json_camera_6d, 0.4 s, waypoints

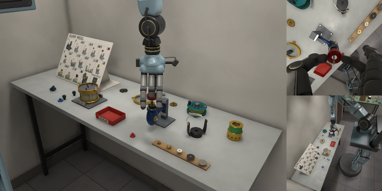R 38 -4 1036, 2 91 42, -9 42 -90, 37, tips 0 -31 158, 30 95 176, 0 29 160, -30 95 176. Base. Camera 619, 0 -90 -44
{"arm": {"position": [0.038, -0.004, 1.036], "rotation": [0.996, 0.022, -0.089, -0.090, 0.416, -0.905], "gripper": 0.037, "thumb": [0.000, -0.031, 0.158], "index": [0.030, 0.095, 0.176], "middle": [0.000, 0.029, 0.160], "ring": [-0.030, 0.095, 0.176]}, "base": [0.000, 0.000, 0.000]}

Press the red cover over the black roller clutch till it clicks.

{"arm": {"position": [0.039, 0.018, 1.048], "rotation": [0.996, 0.019, -0.090, -0.090, 0.419, -0.904], "gripper": 0.022, "thumb": [0.000, -0.027, 0.157], "index": [0.030, 0.095, 0.176], "middle": [0.000, 0.024, 0.158], "ring": [-0.030, 0.095, 0.176]}, "base": [0.000, 0.000, 0.000]}
